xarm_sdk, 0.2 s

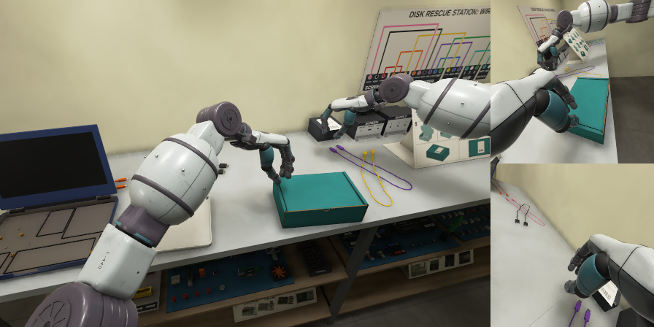R 981 -162 142, 13 16 -98, 80 57 20, 25, tips 21 35 154, 30 80 154, 6 81 154. L 759 118 150, -21 -26 -94, -50 86 -12, 14, tips 21 -41 153, 30 -76 155, 6 -76 155. Base. Camera 249 325 586, 80 -16 -58, -21 -98 -2
right.set_servo_cartesian([981.4, -161.8, 141.5, 168.4, -3.1, 126.2])
right.set_gripper_position(179)
right.move_thumb(21.4, 34.9, 153.6)
right.move_index(29.9, 80.4, 154.5)
right.move_middle(5.9, 80.6, 154.2)
left.set_servo_cartesian([758.9, 118.0, 149.8, -172.7, -17.9, -151.9])
left.set_gripper_position(104)
left.move_thumb(20.9, -40.8, 153.1)
left.move_index(29.7, -75.6, 155.0)
left.move_middle(5.7, -75.8, 154.8)
base.move(0.0, 0.0, 0.0)

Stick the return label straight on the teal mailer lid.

right.set_servo_cartesian([1000.1, -186.2, 141.0, 165.0, -1.1, 117.4])
right.set_gripper_position(178)
right.move_thumb(21.6, 34.8, 153.5)
right.move_index(29.9, 80.6, 154.5)
right.move_middle(5.9, 79.7, 153.7)
left.set_servo_cartesian([769.2, 120.6, 153.3, -177.5, -12.2, -157.7])
left.set_gripper_position(106)
left.move_thumb(20.9, -40.4, 153.1)
left.move_index(29.7, -75.5, 154.5)
left.move_middle(5.6, -75.7, 154.9)
